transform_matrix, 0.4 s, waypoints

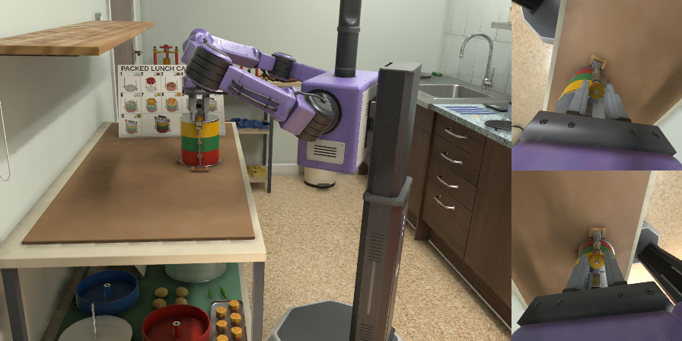R 548 -4 188, 0 1 -100, -74 -67 -1, 30. L 469 132 187, 0 0 -100, 74 67 0, 30. Base. Camera -309 1432 536, 38 -86 -33, -91 -41 2
right matrix: 0.670 -0.743 0.002 0.548 -0.743 -0.670 0.009 -0.004 -0.006 -0.008 -1.000 0.188; gripper: 0.030
left matrix: -0.669 0.744 0.001 0.469 0.744 0.669 0.001 0.132 0.000 0.001 -1.000 0.187; gripper: 0.030
base: 0.000 0.000 0.000

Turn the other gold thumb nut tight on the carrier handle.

right matrix: 0.975 0.220 0.006 0.548 0.220 -0.975 0.008 -0.004 0.007 -0.006 -1.000 0.188
left matrix: -0.974 -0.228 0.000 0.469 -0.228 0.974 0.001 0.132 0.000 0.001 -1.000 0.187
